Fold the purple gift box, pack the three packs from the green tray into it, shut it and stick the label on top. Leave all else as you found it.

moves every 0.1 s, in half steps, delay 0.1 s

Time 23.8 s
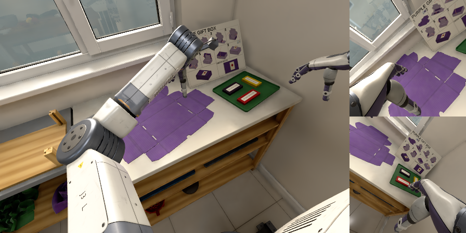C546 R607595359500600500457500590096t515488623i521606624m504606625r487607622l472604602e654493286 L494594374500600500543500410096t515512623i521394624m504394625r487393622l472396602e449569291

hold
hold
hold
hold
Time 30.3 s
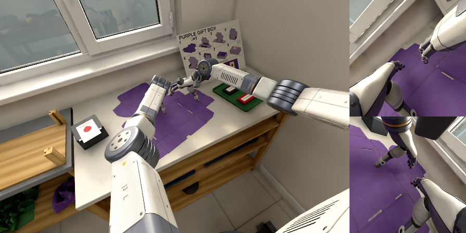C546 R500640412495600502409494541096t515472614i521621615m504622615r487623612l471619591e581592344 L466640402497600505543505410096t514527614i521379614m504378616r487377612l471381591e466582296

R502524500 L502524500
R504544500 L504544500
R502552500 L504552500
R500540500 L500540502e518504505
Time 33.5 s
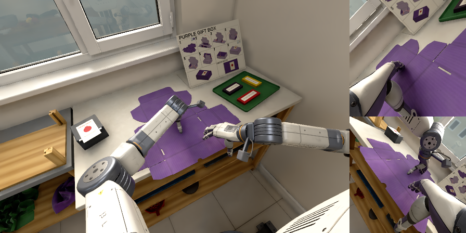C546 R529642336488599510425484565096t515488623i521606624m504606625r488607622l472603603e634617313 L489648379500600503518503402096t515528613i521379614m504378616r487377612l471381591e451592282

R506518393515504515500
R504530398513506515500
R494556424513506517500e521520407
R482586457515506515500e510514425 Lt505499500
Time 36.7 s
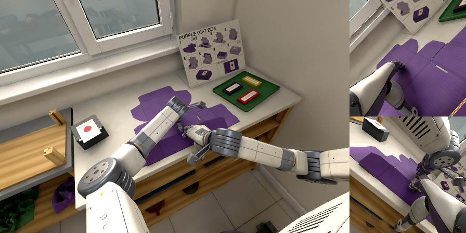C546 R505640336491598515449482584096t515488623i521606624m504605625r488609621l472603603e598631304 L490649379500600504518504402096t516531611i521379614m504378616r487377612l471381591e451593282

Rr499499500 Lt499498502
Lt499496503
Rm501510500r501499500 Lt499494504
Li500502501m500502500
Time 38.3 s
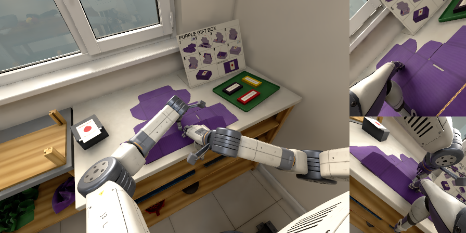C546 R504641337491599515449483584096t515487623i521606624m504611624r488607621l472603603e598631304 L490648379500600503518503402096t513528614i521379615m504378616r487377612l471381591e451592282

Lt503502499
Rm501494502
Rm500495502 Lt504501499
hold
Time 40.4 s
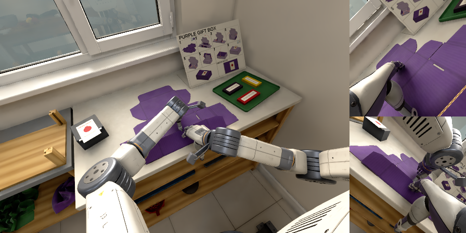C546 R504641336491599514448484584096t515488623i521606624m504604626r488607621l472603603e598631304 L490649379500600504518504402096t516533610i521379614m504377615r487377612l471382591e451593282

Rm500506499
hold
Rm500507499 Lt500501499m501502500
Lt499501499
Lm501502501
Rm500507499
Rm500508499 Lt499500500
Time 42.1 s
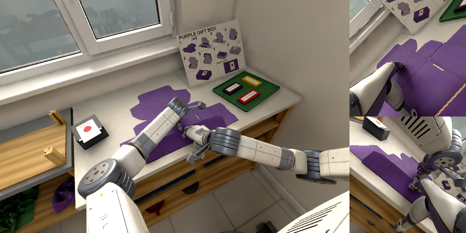C546 R505641336492599513448484584096t515488623i521606624m504606625r488607621l472603603e598631304 L490649379499600506519506402096t513535607i521379614m504377615r487377612l472382591e451593282

R495490514 Lt499500500
R493490518 Lm501505502
R495494520 Lt499500500
R495504516
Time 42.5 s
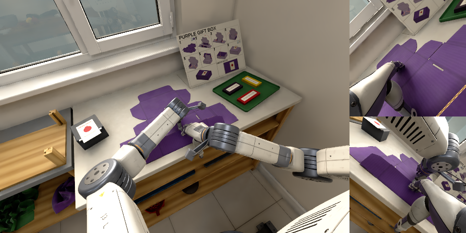C546 R504639338492599512448485584096t515488623i521606624m504607626r488607621l472603603e596630306 L490649379499600506519506402096t513536606i521379614m503377615r487377612l472382591e451593282

R497516514m499508498 Lt499500500
R499524510 Lt499501500
R500528508
R500528506 Lm501506503
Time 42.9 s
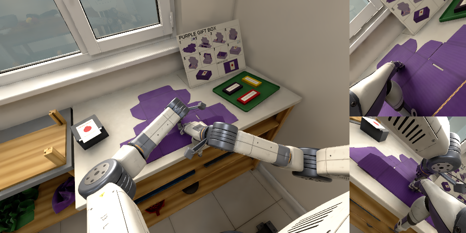C546 R503639339492599513448484584096t515488623i521606624m504605625r488607621l472603603e595630306 L490649379499600506519506402096t513536606i521379614m504377615r487377612l472382591e451593282

Rm500510499
L496514500
Lt499500499m502507503
hold
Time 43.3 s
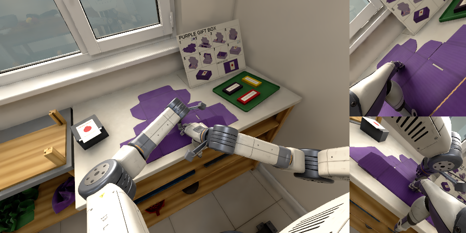C546 R503640339491598515449482584096t515488623i521606624m503607624r488607621l472603603e596631305 L490649379499600506519506402096t513537606i521379614m504377615r487377612l472382591e451594282

Lt500500499
Rm501508500
L498514500
Lm501508503
Rm501508500
Lt501500500
hold
Rm501508500
Rm501508501
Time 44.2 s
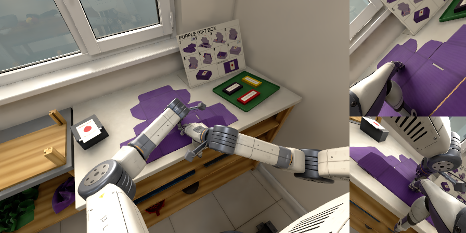C546 R503640339491598515449482584096t515488623i521606624m504607625r488607621l472603603e596631305 L490649379499600507519507402096t513537605i521379614m505377615r487377612l472382591e451594281

Lm500508504
Rm501507500
Lm500508503
Rm502507499
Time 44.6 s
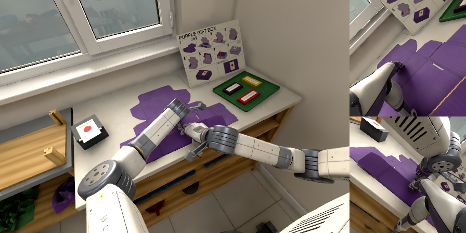C546 R503640339491598515449482584096t515488623i521606624m504607626r488607621l472603603e596631305 L490649379499600507518507402096t513537605i521379614m504378616r487377612l472382591e451594281

hold
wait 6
R508504494t500494497i500509495m501515494r500509495l501506496
R517488477t500485492i500522485m501526484r500519487l499517486 L498512500
R522472467t501477485i500522484m501531477r500523484l498520482e502500502 L494500504
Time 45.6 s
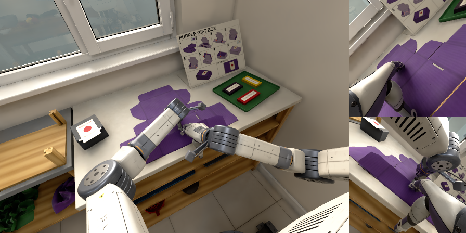C546 R504640338491599514449483584096t515485622i521610622m505612623r488611619l472606601e596631305 L490649379499600507518507402096t513537605i521379614m504379615r487377612l472382592e451594281

R526460466496498498500t498483487m500524478r500516488l497515486 L492486508496502500500
R534456472496490498500t499489490m499506491 L487482519t500499501m499505502
R545456479496482496500i500502498m499495503l499504495 L487486525t501494507m499500500
R554456491496472494500m499492506 L491498521t502492508m499495498
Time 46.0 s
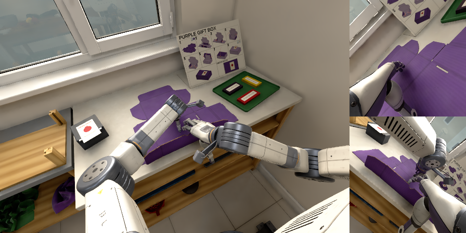C546 R508633332492599512447485583096t515466609i521629608m505639601r488630605l470623586e598631305 L488647381499600506517506402096t513537605i521379614m504385618r487377612l472382592e451592282

R558458501496466494500m500494505 L495508512t501493507m500494498
R563462510496464494500m500497502 L498516504t501496503m500495498
R565468516496462494500 L498518502t500498501
R567476524496462494500 L500514500
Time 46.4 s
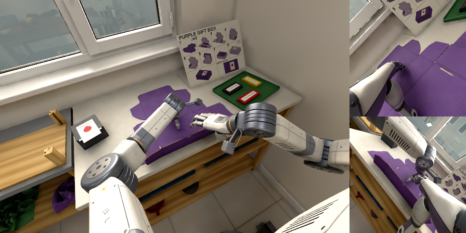C546 R521624332493599508428490568096t515463606i521630607m504631608r488631604l469625583e608627311 L487648384499600505517505402096t515530613i521378614m504379616r487377612l472382592e453592284

R568484534496462494500 Lt500498501
R566490540494464494500
R565494542494464494500 L498512498
R563496542496462494500 L507512480
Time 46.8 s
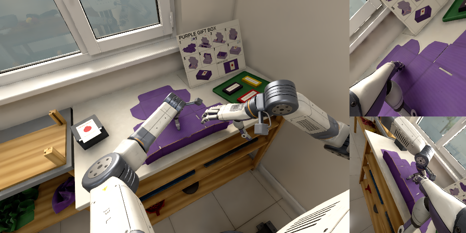C546 R535621338496600503412495548096t515463606i521630607m504631608r488631604l469625583e625619317 L487648384499600504517504402096t514529613i521378614m504378615r487377612l472382592e453592284

R563498544496462494500 L520512457t502498501e476514473
R565500546496466496500 L530512434e470518464
R567506544498470496500 L536514422t503500500e470522460
R569508544500472494500 L536514422
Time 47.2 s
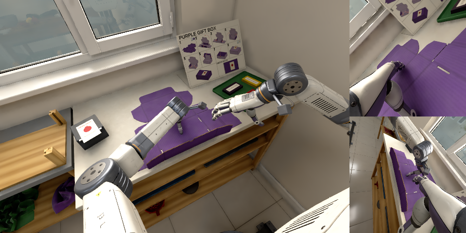C546 R548620346499600500403499525096t515463606i521630607m504631608r488631604l469625583e640609319 L491648376499600504517504402096t513526614i521378614m504378615r487377612l472382592e450593281

R567510546500474494500 L532512432t504501500
R563512552500474494500 L520502457t504502500
R561514557500472494500 L509490479502500500500t503498502i500508505m500506504r500506505l500506505
R554516563502472494500 L502478496t501488507i500514508m500512508r500513508l500512509
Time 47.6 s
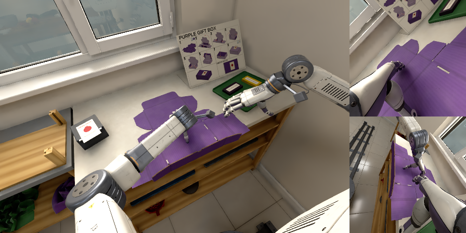C546 R561622355502600501400502507096t515463606i521630607m504631608r488631604l469625583e650601318 L496648365499600504517504402096t516528614i521379615m504378615r487377612l472382592e446596276

R542518570502472494500 L500468498t499488507i500513508m500512508r500513508l500512509
R527522579502472494500 L495470486500498500500t499491505i500512506m500512506r500514506l500512508
R513524583500472494500 L490476473500496500500t499496502i500511504m500512503r500512503l500510505
R499528582500472494500 L490484465498496500500t500492503i500511502m500511501r500511501l500509504
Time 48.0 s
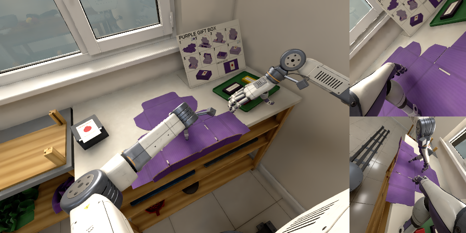C546 R569625368505600502401506490096t515463606i521630607m504631608r488631604l469625583e649598322 L496643364499600505518505402096t515516621i521392623m504391624r488391620l472398604e444594275

R491528583502472494500 L490488461498496500500t500488503i500511501m500513501r500512500l500506503
R481530581504472494500 L490494461498496498500i500505500m500506500r500505500e479494479
R475532580502474494500 L490498461498496498500t500493501i500505500m500505500r500505500
R468532574502476494500 L490500461498496500500t500495500i500504500m500504500r500504500
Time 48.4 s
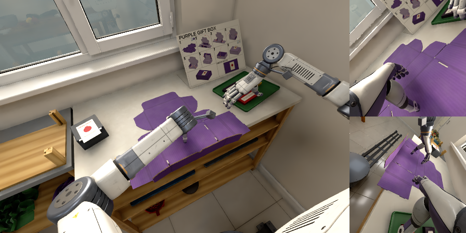C546 R568631384509600503405509471096t515463606i521630607m504631608r488631604l469625583e635598332 L494640356499600504520504402085t515505624i521406625m504406625r488406621l472407608e440594271

R468534570502480496500 L490502459498496500500t500496500
R470534566 L490502459498496500500t500496500r500502500
R475534558 L490502459496496498500t500499500
R484522535 L490502459496496500500t500493501i500504501m500502500
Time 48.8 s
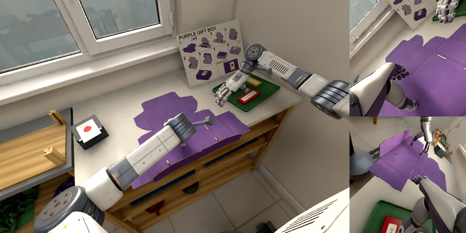C546 R561638400511599504410512458096t515463606i521630607m504631608r488631604l469625583e618595341 L492640347499600503524503403075t515499625i521410625m504409625r488409621l472407608e436594266

L490502459498494500500t500498500i501500500m500501500
R500502502 L490502459498494500500t500494500i500503500m500502500
L492504458t500489500i500505500m500503500
L492508464498496498500t500501500i500498500m500499500
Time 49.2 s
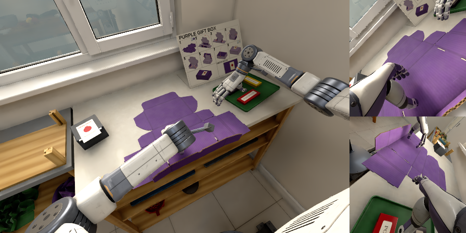C546 R560640403511599505410512458096t515463606i521630607m504631608r488631604l469625583e612594343 L489641339499600501527501404068t515494625i521412626m504411625r488409621l472407608e433595260

L492512470498496498500
L495510482
L498506492
L500502498
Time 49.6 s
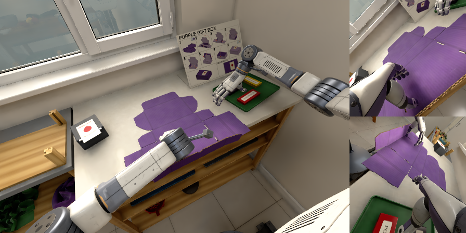C546 R560640403511599505410512459096t515463606i521630607m504631608r488631604l469625583e613594343 L488642334500600500529500404071t515496625i521410626m504410625r488409621l472407608e431596256

hold
hold
R496508498 L500512502e500498504
R492516498500498498500 L500524504
R490522499 L498528504
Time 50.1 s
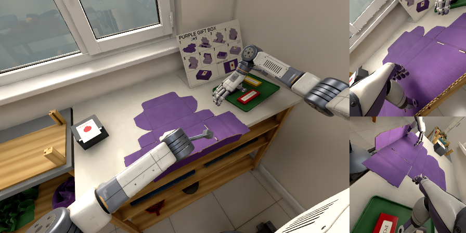C546 R560641403511599505410512459096t515463606i521630607m504631608r488631604l469625583e613594343 L488643334500600500529500404071t515496625i521410626m504410625r488409621l472407608e431596256

R488520499 L500522502502498502500
R488520499 L502514496512498507500t500501500
R490520499 L504508492523500513500t500495500i500502500m500500501
R494514500 L503506488531500516500t501490500i500504500m500501500
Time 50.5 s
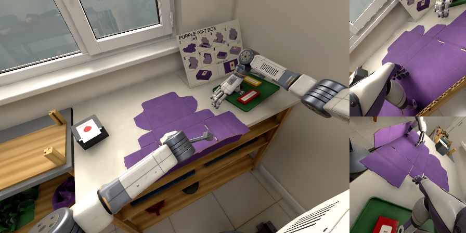C546 R558644402512599505410513458096t515463606i521630607m504631608r488631604l469625583e610595343 L488645335498600503530504405072t514497625i521410626m504411625r488409621l472407608e432597256

L503506488535500518500t501490500i500505500
R498502502 L503506490537500518500t501491500
R496502502 L502506492539500518500t501494500i499500500e506524472
R488502497 L502508492537500518500t501496500i500499500m500499500
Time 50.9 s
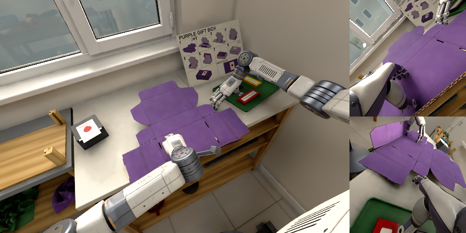C546 R557646402512599505410513458096t515463606i521630607m504631608r488631604l469625583e609595343 L489644333490597522528524407068t514495624i521413626m504412625r488409621l472407608e432601251

R471502490 L500508494533500518500t501497500i500498500
R442504475 L500508498523500513500t501498500
R416504463498500504500 Lt500499501i500498500
R403508455496500508500
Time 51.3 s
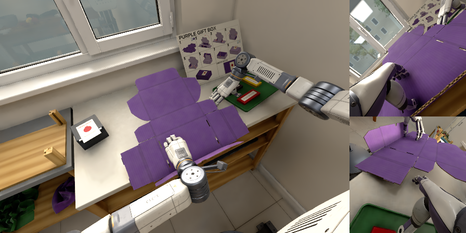C546 R552646400511599505410513458096t515463606i521630607m504631608r488631604l469625583e608597343 L490643332479587544524548415069t515495624i521413626m504411625r488409621l472407608e433605247

R410510459495500510500 L494510504500500500500t501499501
R430510470494500508500 L492512508490498495500t501499500i500498500m500499500
R455506481 L491514513477498489500
R478502493 L491518515469500486500t501500500
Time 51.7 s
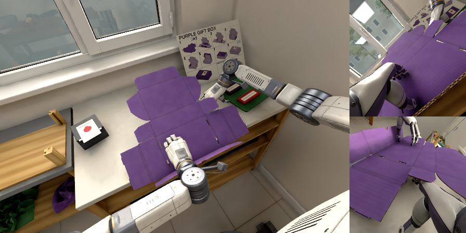C546 R534648392506600502410506457096t515463606i521630607m504631608r488631604l469625583e601601341 L489643332480588543524547415069t514495625i521412626m504411625r488409621l472407608e433605247

R490502499500500502500 L489520517465500484500e491476525
L491524515463500484500e494476526
L491530515461500484500e497480526
L491538513459500482500e499484524
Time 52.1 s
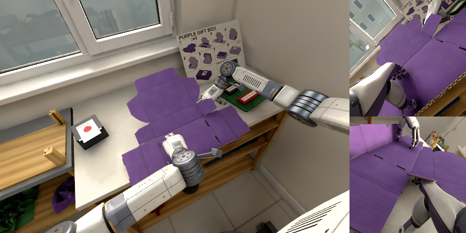C546 R532648390506600502409506458096t515463606i521629608m503629609r488631604l469625583e599601340 L489643333488596526528529408070t514497624i520413625m504411625r488409621l472407608e432600251

Ri501502498 L491544511461498482500e503488524
Ri502504497m501502498 L492544504469498488500
R498490504
R521486515502498500500i504507495m500501500
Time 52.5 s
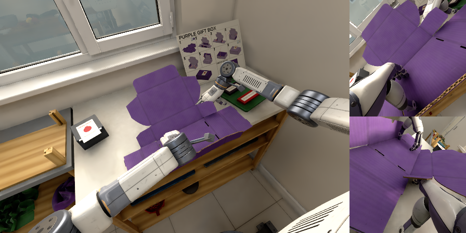C546 R532649390506600502409507459096t515463606i519625610m504630608r488631604l469625583e599601340 L488644335499600506529506405071t513499624i520415625m504410625r488409621l472407608e431596255

R547480523502498498500i504508494m500500501
R565482516504498496500i504508494
R566486498
R531478476500498498500i501501498
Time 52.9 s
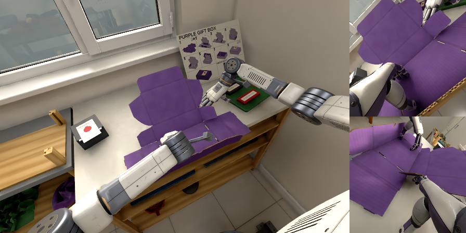C546 R540646393508600504409509459096t515463606i522632605m504631608r488631605l469625583e604600341 L488646335500600502529502404071t513498624i521414626m504410625r488409621l472407608e431596256

R486460467i499497502m501500499
R452458465i498496503
R440470469
R437490478
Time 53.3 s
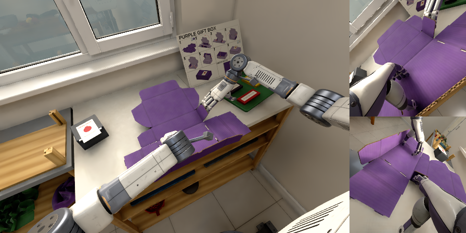C546 R543641388509599504410510458096t515463606i523632605m504629609r488631604l469625583e609601339 L488646335500600501529501404071t513498624i521414626m504409625r488409621l472407608e431596256

R435504484
R443520491
R454530497
R468532500r499502499
